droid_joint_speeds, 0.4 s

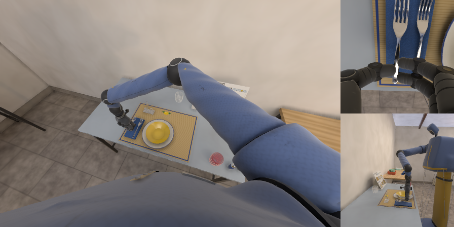R joints 79 -20 -115 76 -67 -5 -69, 537 385 69, -1 0 -100, -24 -97 1, 1, tips 0 -14 159, 15 10 160, -15 10 160. Torso joints 868. Base. Head 4 55. Camera 128 7 912, 57 4 -82, 7 -100 0

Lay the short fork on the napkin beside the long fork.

[-0.20, 0.00, 0.04, -0.18, -0.03, -0.14, -0.19, 1.00, 0.000, 0.000, 0.000, 0.000, 0.000, 0.000, 0.000, 0.000, 0.000, 0.004, 0.000, 0.000, 0.000, 0.00, 0.00]
